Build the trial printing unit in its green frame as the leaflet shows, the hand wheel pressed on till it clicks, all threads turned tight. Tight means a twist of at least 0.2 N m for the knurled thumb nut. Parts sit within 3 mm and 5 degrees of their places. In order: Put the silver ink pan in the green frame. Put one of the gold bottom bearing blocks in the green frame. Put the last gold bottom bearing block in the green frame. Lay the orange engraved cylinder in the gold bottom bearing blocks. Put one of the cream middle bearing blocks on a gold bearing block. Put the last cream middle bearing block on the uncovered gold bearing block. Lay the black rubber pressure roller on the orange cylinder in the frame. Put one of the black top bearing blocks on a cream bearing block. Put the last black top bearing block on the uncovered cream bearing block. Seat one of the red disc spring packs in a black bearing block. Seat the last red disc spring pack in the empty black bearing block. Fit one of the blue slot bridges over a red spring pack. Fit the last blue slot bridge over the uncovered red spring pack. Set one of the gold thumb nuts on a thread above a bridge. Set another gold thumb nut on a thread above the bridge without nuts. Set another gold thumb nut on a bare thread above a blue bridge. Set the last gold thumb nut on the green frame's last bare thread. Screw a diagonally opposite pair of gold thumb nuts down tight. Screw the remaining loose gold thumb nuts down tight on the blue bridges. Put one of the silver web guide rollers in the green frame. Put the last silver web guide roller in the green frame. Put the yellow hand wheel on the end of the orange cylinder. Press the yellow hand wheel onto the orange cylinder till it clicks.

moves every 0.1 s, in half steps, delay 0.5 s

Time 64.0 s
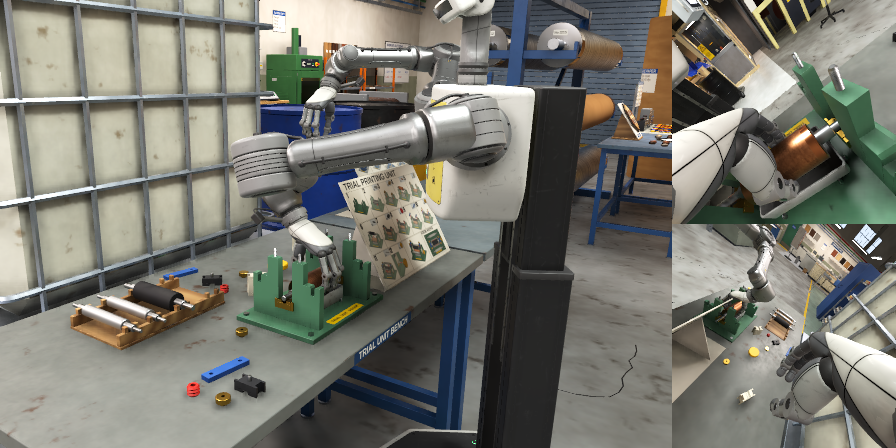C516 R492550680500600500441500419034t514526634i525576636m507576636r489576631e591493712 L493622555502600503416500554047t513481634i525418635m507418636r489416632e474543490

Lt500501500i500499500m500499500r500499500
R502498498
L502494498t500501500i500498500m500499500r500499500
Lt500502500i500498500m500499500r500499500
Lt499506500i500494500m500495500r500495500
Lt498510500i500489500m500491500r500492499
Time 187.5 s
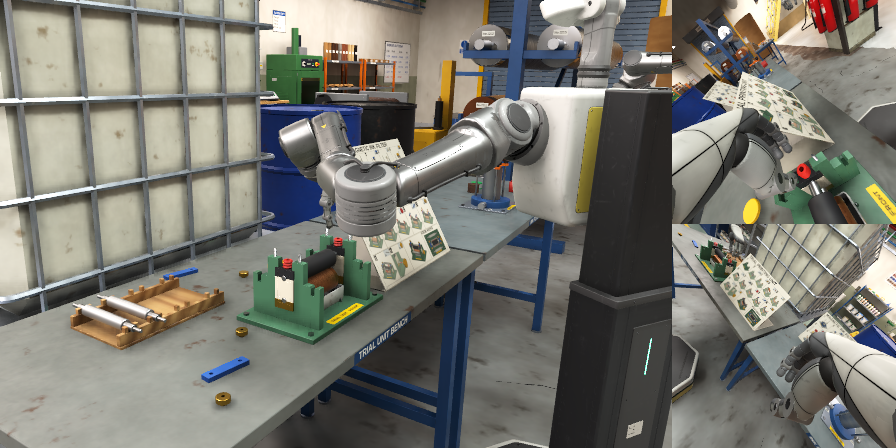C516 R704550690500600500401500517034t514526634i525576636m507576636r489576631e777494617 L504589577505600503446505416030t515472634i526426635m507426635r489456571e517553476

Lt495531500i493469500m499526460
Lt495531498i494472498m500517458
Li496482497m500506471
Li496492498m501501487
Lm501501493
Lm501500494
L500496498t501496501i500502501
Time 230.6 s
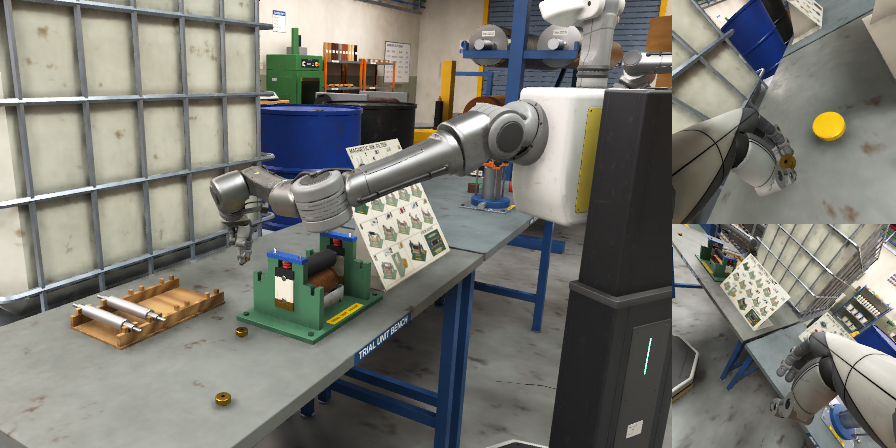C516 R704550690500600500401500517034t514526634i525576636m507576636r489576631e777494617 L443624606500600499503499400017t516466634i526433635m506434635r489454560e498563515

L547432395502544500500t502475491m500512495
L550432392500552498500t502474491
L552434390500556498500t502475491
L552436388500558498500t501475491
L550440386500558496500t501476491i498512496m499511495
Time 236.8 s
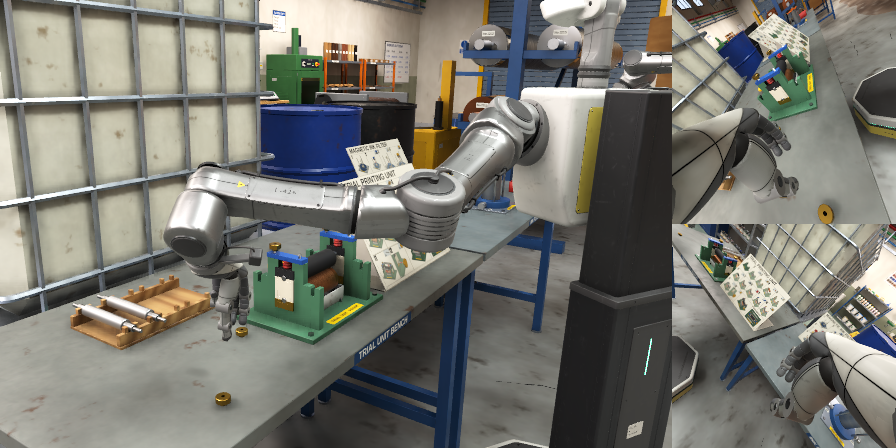C516 R704550690500600500401500517034t514526634i525576636m507576636r489576631e777494617 L461609467501600501495501400041t514478634i526420636m507420635r489457571e539554458

hold
hold
L500498500500500500500
hold
hold
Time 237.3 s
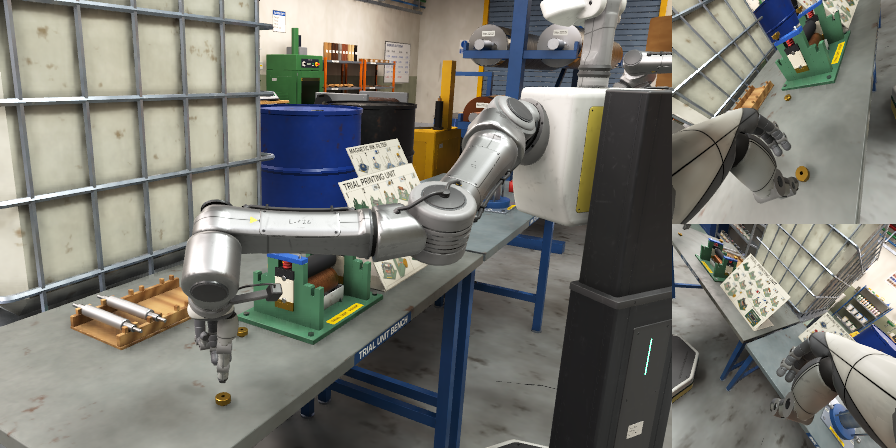C516 R704550690500600500401500517034t514526634i525576636m507576636r489576631e777493617 L459619456500600500528500404041t514478634i526420636m507420635r489457571e544558457

L500508502500498500500
L500520502500496500500
L500536502498494500500
L500546502498494500500
L500548502500496500500
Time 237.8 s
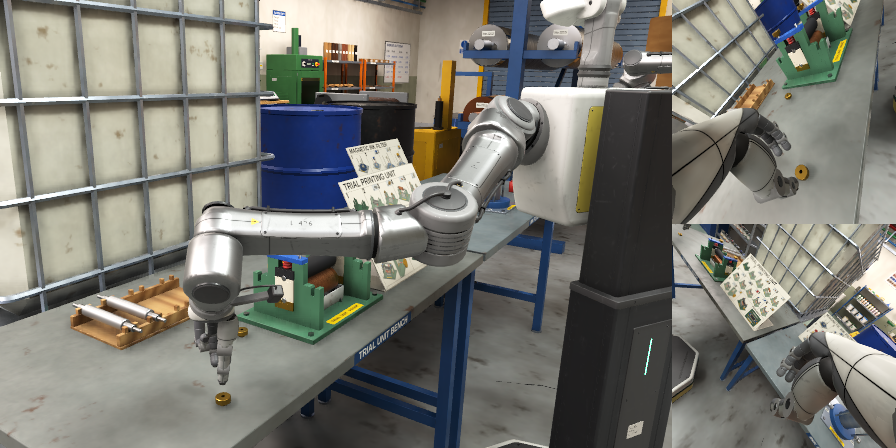C516 R704550690500600500401500517034t514526634i525576636m507576636r489576631e777493617 L459620455500600500529500404041t514478634i526420636m507420635r489457571e544558457

L500542500t500498500i500502500m500502500
L500528500t500497500m500501500
L502516500t501490499i499505499m500504499r500500498
Lt500500501i500501500m500501500r500500501
Lt500501500r500500501
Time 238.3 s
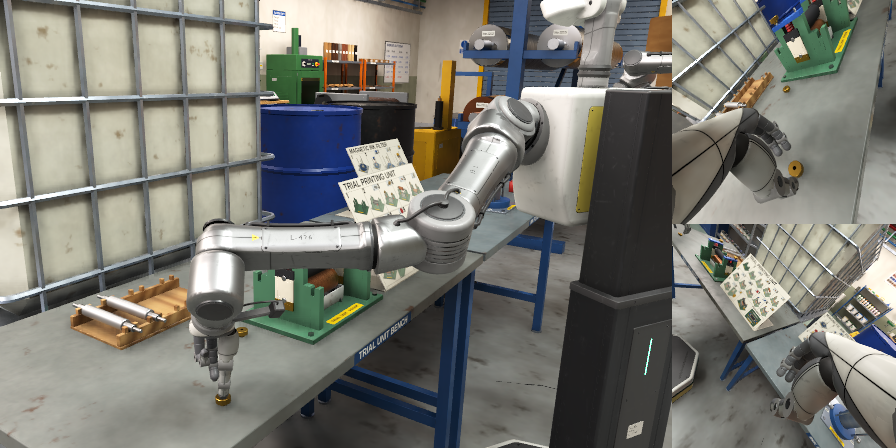C516 R704550690500600500401500517034t514526634i525576636m507576636r489576631e777493617 L459628456500600500532500405041t514478634i526420636m507420635r489457571e544562458

L500498500t500502501i500500501m500500501r500500501
Lt501496500i500504500m500504500
Lt501492500i500508500m500508500
Lt501495500m500510500
Lt501496500i500506500m500505500
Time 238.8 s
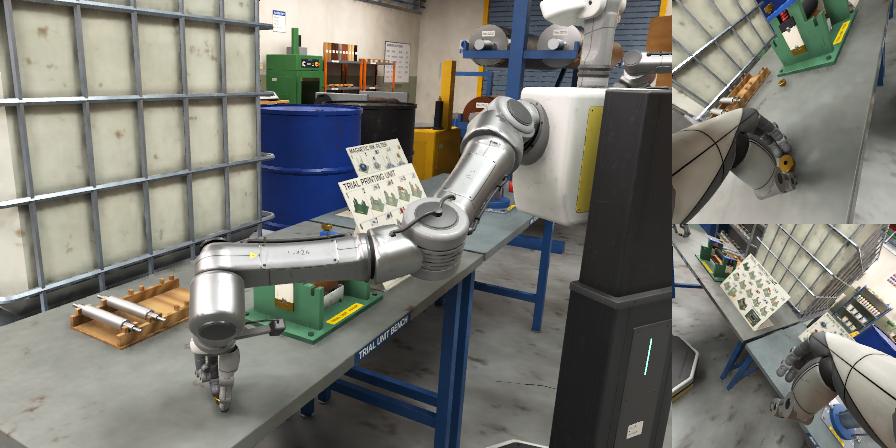C516 R704550690500600500401500517034t514526634i525576636m507576636r489576631e777493617 L459633456500600500533500405033t515473634i525424635m507423635r489457571e542565460

Lt501496500i500506500m500505500
Lt500494499i499504499m500503499
Lt502478492i498511496m499511495r500500497
Lt504464483i497517492m499517491
Lt504467485i498516493m499516492r500500497
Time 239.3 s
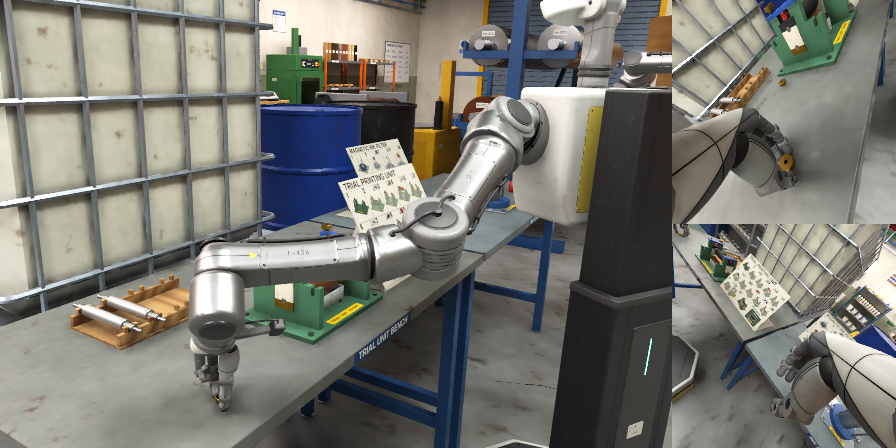C516 R704550690500600500401500517034t514526634i525576636m507576636r489576631e777493617 L459633456500600500533500405022t515469634i526430636m507431636r489457571e542565460

L500496500t503468487i498518494m500516493r500500497
L500488502t503467485i497519493m500518492r500500497
L502478502t503467485r500500497
L502466500t503469487i496517494m499516493r500500497
L502456500t503471489i497515495m498515494r500499497
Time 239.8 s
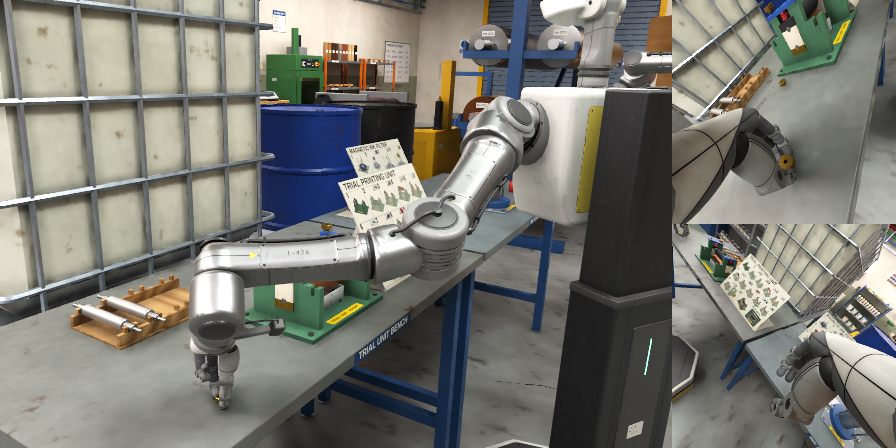C516 R704550690500600500401500517034t514526634i525576636m507576636r489576631e777493617 L459633456500600500533500405016t516465633i525432635m506433635r489457569e542565460

L502458500t502474490i497514495m499514494r500499497
L502468500t502475491m499513494r500499497
Lt502477492i497513496m500512495r500499498
Lt501478492i498512496m500511495
L500498502t501478492r500498499
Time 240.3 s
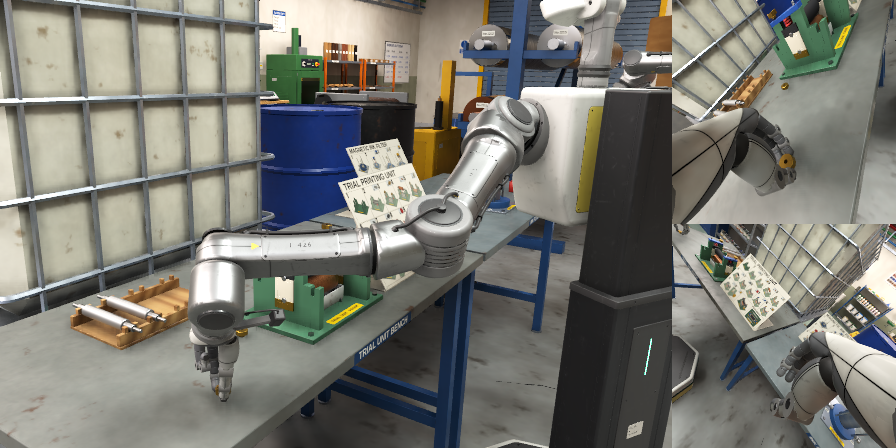C516 R704550690500600500401500517034t514526634i525576636m507576636r489576631e777493617 L459629456500600500533500405016t516465634i526433635m507433635r489456564e543563459

Lt501479493
Lt501478492
L502486504500506500500t501481494i498510497m499510496
L506472510500516500500t501484495i498508497m499508497
L513450528500528500500t501484495i498509497
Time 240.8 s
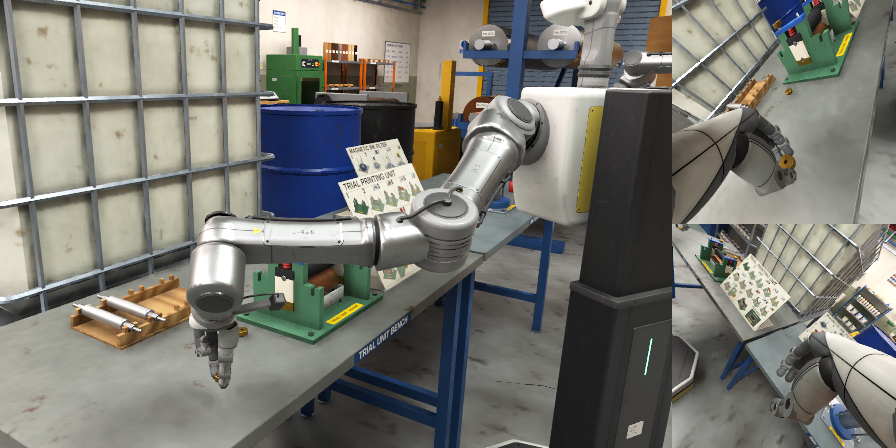C516 R704550690500600500401500517034t514526634i525576636m507576636r489576631e777493617 L459623456500600500533500405017t516466634i526433635m507433635r489455561e545561457

L522434547500538500500t501483495e505464484
L534426571502546500500t501480494i498511497m500510496
L543426589502548498500t502476492i498513496m499512495
L549434604502546498500t502473490i497514495m499513494e516510497
L550442612502542498500t502474490
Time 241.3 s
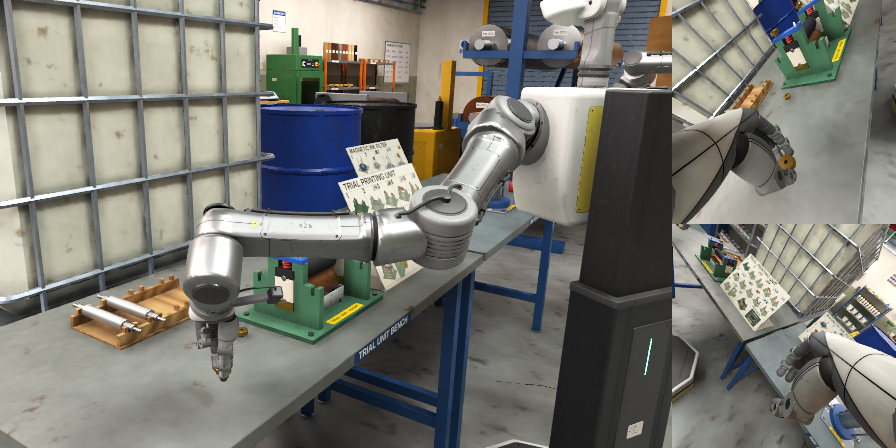C516 R704550690500600500401500517034t514526634i525576636m507576636r489576631e777493617 L460620458500600500526500403017t516466634i526433635m507433635r489453560e544559457

L552452616502538498500t502475491m500512495
L554458618502536496500t502476491i498513496
L554462620502536496500t502476491
L554466622502536498500t501476491i498512496m500511495
L554470622504534498500t501477492
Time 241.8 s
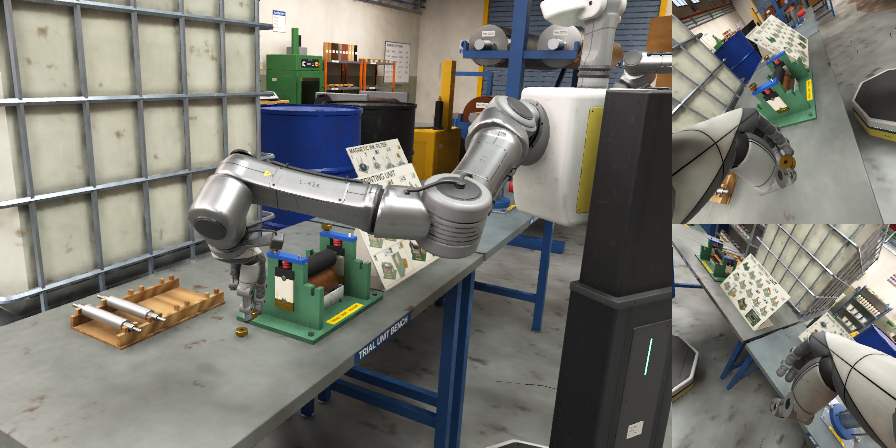C516 R704550690500600500401500517034t514526634i525576636m507576636r489576631e777494617 L469602478499600500487500401017t516466634i526433635m506434635r489453560e548554453

L556472622504534498500t501478492
L556474622502534498500t501479493e455490521
L556476624502534498500t501479493i498512496m500510496e447490526
L556480624502532496500t501479493e439486532
L556480624504530496500t501479493i498511496
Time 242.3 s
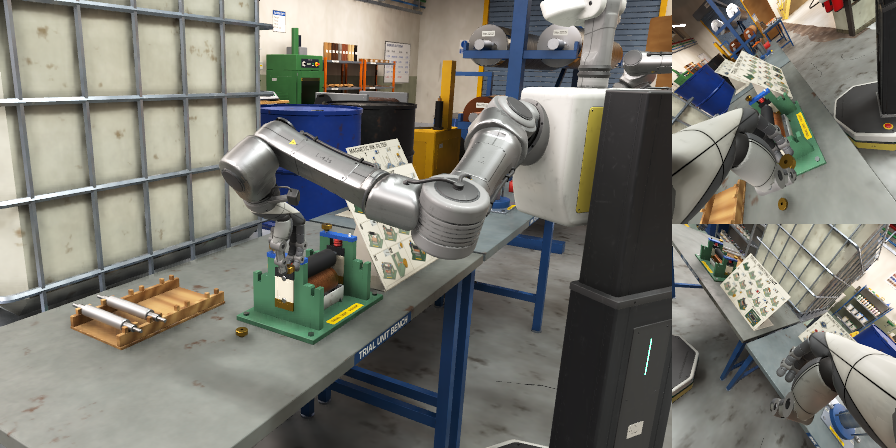C516 R704550690500600500401500517034t514526634i525576636m507576636r489576631e777494617 L483593508500600499456499410017t516466634i526433636m507433635r489453560e547554454

L556484624504522498500t501479493
L556486622504514500500t501480493
L552494612t501479493
L547502600502502498500t501479492e444478546
L534512573t501478492i498512496m499511495e459472533
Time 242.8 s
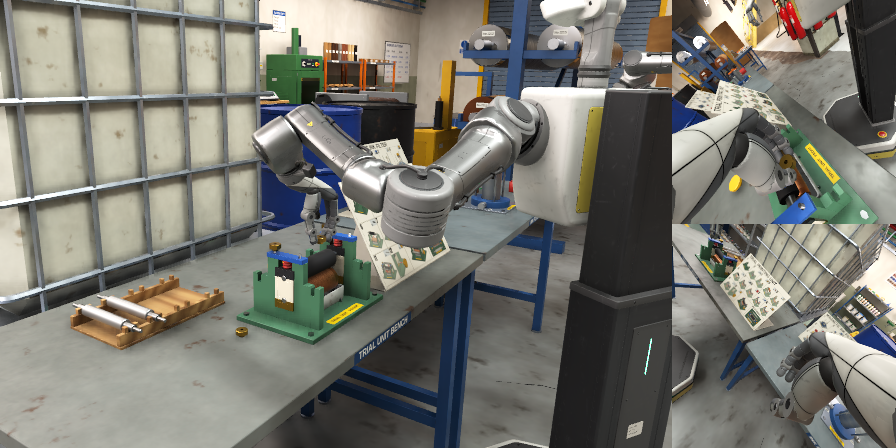C516 R704550690500600500401500517034t514526634i525576636m507576636r489576631e777494617 L498587539501600499432500427017t516466634i526433636m507433635r489453560e535552460

L522520547t501477492e475480521
L511520520t501476491i498513495m499512494e492496510
L506516506t501474490
Lt501474490
Lt501473490i498514496m500513495
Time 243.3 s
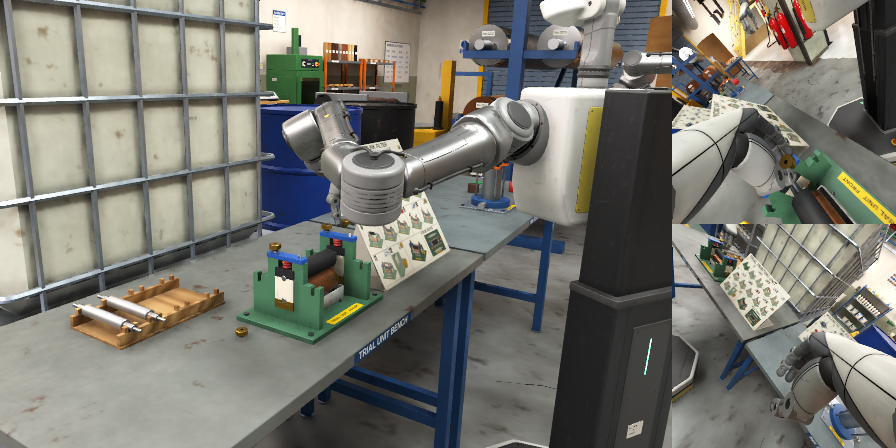C516 R704550690500600500401500517034t514526634i525576636m507576636r489576631e777494617 L511586568502600499425501433017t516466634i525433635m507433635r489453560e519548472

Lt501472489i498515495m500513494
Lt501472489
L500500498t501474490i497513495m499513494
L500502496t501476491m499512494
L500504496502500502500t501477492i497512496m499512495
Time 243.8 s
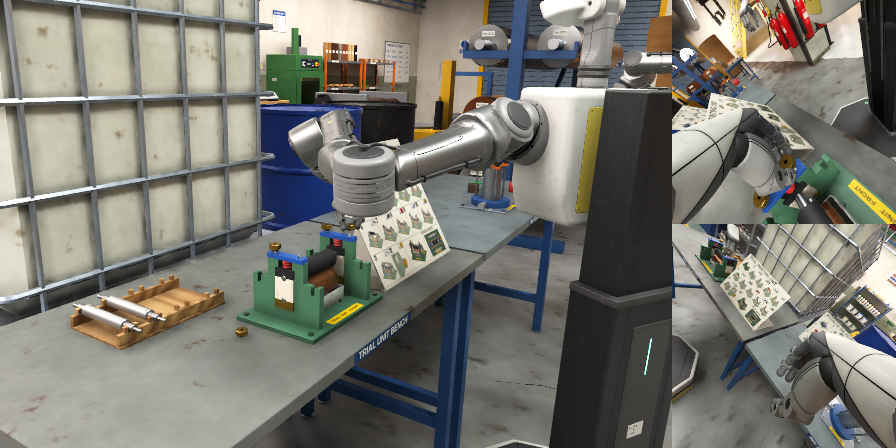C516 R704550690500600500401500517034t514526634i525576636m507576636r489576631e777494617 L513590572502600500426502433017t516466634i526433635m507434635r489453560e516545475

L502504498t501477492m499511495
L502506498t501477492
L502508498500498500500t501477492i498512496
L500508498t501477492
L500506498t500478492
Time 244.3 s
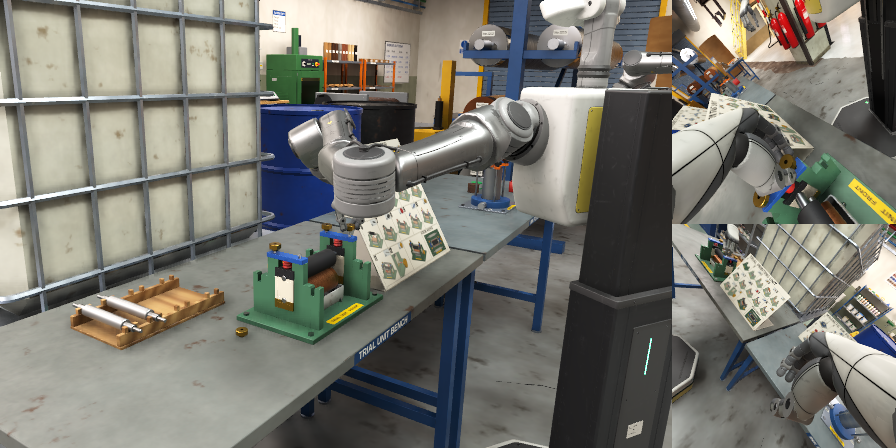C516 R704550690500600500401500517034t514526634i525576636m507576636r489576631e777494617 L513590572502600501426502433017t516466634i526433635m507434635r489453560e516545475

L500504498t500478492
Lt500478493
Lt501477492
Lt501476492m499512495
Lt501476491
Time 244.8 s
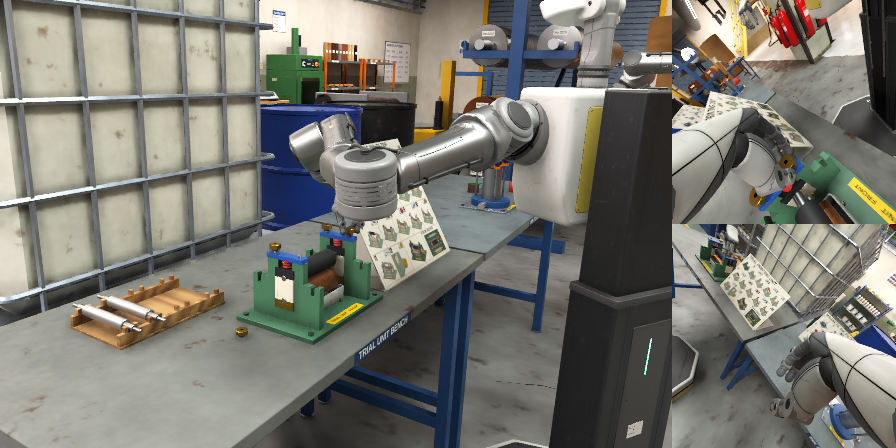C516 R704550690500600500401500517034t514526634i525576636m507576636r489576631e777494617 L513592572501600501426502433017t516466634i526433635m507434635r489453560e517547474

Lt500482495i498510497m500509497
Lt500494498i499503499m500503499
Lt500501500i500499500m501500500
Lm500499500
Lt500501500i500499500
Lm500499500
Lt500503500i500497500m500497500
Lt499507500i500493500m500493500r500501503
Li499492499m500492499r500501506
Lt499504500i499495500m500495500
Li499499500m500499500r500501506
Lr500502505
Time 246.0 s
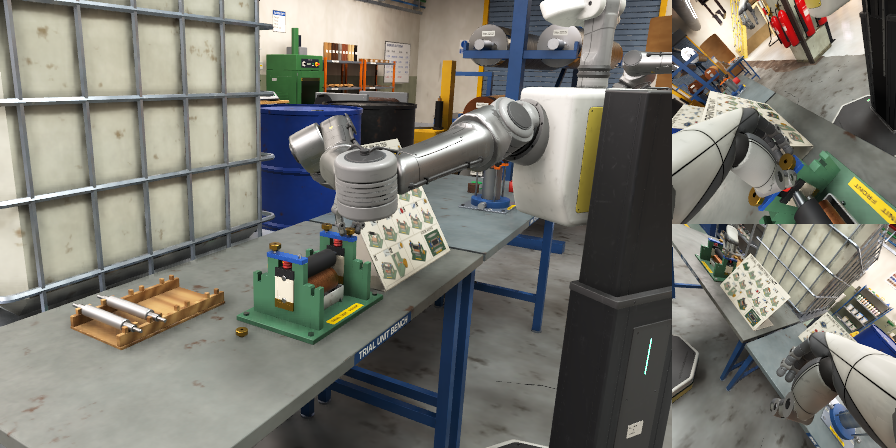C516 R704550690500600500401500517034t514526634i525576636m507576636r489576631e777494617 L513593572501600501426502433021t515468634i527431636m507431636r489453560e517547474

L502498498r500502504
L502490498r500501503
L498480498
L486468498500500498500
L466462495t500502500i500498500m500498500
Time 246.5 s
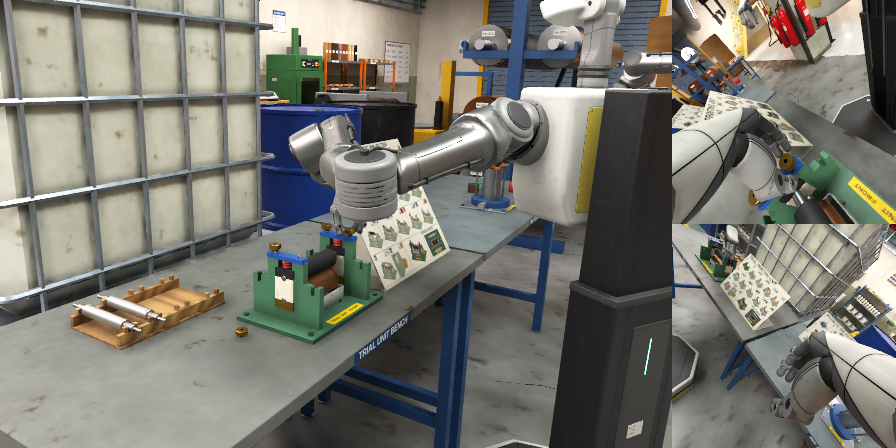C516 R704550690500600500401500517034t514526634i525576636m507576636r489576631e777494617 L513593572501600501426502433035t514475634i525423636m507424635r489455568e517547474

L436470490500496498500t499503500i500496500m500496500
L408484485500488500500
L389500472498474500500i500498500e496492502
L381510458498462502500e504494494
L384520440498452502500e519506481
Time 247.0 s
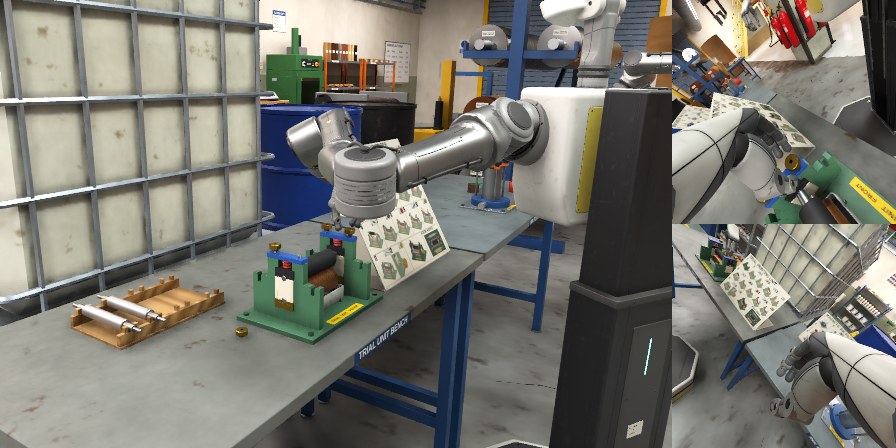C516 R704550690500600500401500517034t514526634i525576636m507576636r489576631e777494617 L511588572502600501426502433035t514475634i525424636m507424635r489456571e516546475

L390526426498448504500e527514475
L403534413498446504500e535520469
L415540403498446504500e543522463
L431548394498448504500e547524462
L446556390498452502500e551524462
